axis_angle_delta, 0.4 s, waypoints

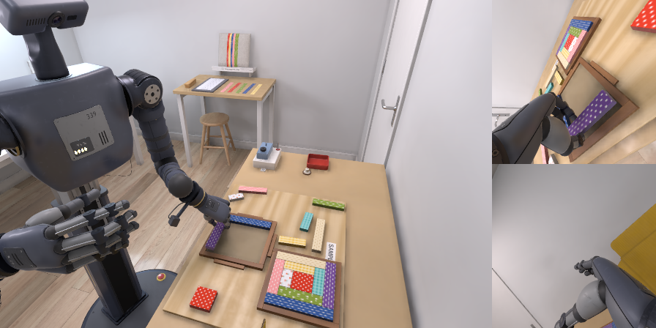R 494 -166 482, 10 99 5, 96 -11 26, 96, tips 15 -12 123, 21 106 124, 4 106 125, -13 107 122, -28 104 102. L 363 214 57, -19 34 -92, -95 -30 8, 15, tips 16 -25 124, 16 -65 125, 7 -45 63, -10 -43 55, -22 -42 51. Base. Camera 860 -313 751, -50 69 -53, 82 57 -3

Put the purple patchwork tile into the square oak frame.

right position: 0.0 0.0 0.0
left position: 0.0 0.1 -0.2; rotation: 0.39 0.23 0.89 0.1; gripper: 0.1; thumb: 0.1 -1.2 -0.3; index: 0.2 1.2 -0.3; middle: 0.0 0.0 0.0; ring: 0.0 0.0 0.0; little: 0.1 0.1 0.1
base: 0.0 0.0 0.0
